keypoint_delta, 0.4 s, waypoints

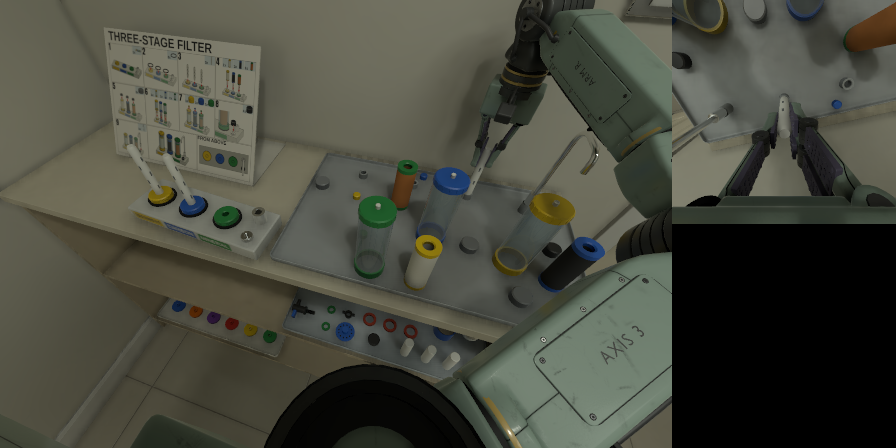R 308 357 495, 0 100 0, -84 0 54, 13. Base. Head 18 49. Camera 1326, 0 75 66, 100 0 0

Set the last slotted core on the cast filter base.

R488473503496499503506499497 B500500500 E500500
